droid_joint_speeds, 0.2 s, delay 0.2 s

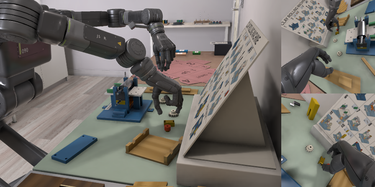R joints 109 24 -122 77 73 -37 55, 662 -112 55, 3 1 -100, 97 24 3, 25, tips 15 18 124, 15 74 125, 6 43 75, -10 40 67, -21 39 60. L joints 94 46 -84 89 92 -57 -8, 582 165 122, 0 0 -100, -64 76 0, 19, tips 15 -30 125, 23 -64 126, 6 -64 126, -10 -40 66, -22 -39 60. Torso joints 204. Base. Camera 805 -881 402, -27 90 -34, 96 27 -5

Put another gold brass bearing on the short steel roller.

[-0.14, -0.02, 0.00, -0.07, -0.15, 0.07, 0.09, 0.74, 0.000, 0.000, 0.000, 0.000, 0.000, 0.000, 0.000, 0.000, 0.000, 0.000, 0.000, 0.000, 0.000, 0.000, 0.000, 0.00, 0.00, 0.00, 0.00, 0.00, 0.00, 0.00, 0.79, 0.000, 0.000, 0.000, 0.000, 0.000, 0.000, 0.000, 0.000, 0.000, 0.000, 0.000, 0.000, 0.000, 0.000, 0.000, 0.000, 0.000, 0.000, 0.00]
